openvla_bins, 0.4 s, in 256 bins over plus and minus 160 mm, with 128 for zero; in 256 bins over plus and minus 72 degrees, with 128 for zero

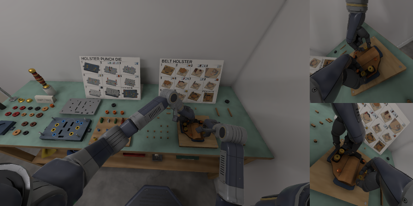R 277 167 646, 0 67 74, 12 -73 67, 6, tips 17 33 124, 16 63 124, 7 44 69, -10 40 61, -22 40 55. L 177 120 683, -1 67 74, -100 -2 0, 5, tips 14 -33 123, 15 -64 125, 7 -43 69, -10 -41 62, -21 -40 56. Base. Head 3 48. Camera 640, 0 -67 -74

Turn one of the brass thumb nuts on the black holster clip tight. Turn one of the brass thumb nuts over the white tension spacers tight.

129 128 128 128 93 89 0 129 140 124 130 117 124 128 128 128 128 128 128 128 128 127 129 128 128 128 95 91 0 130 116 124 129 138 125 128 128 128 128 128 128 128 128 127 128 128 128 128 128
